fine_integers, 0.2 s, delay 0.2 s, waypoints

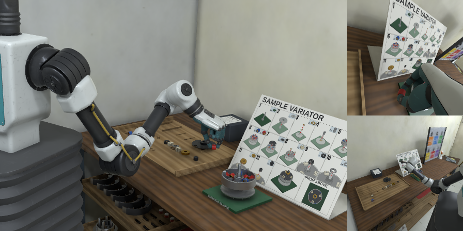R 508 -393 125, 10 -6 -99, 39 -91 9, 3, tips 16 33 124, 16 57 125, 7 45 62, -10 43 56, -22 42 51. Base. Camera -937 -1050 761, 82 47 -32, 51 -86 4
50803,-39270,12491,29985,6232,1341,287,1565,3338,12417,1615,5732,12537,665,4518,6240,-995,4300,5600,-2194,4182,5064,0,0,0

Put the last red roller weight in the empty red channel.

44163,-47321,14379,30335,5348,896,0,1627,4438,12106,1771,4640,12156,662,4520,6232,-1006,4323,5596,-2157,4184,5054,-2,-4,-13
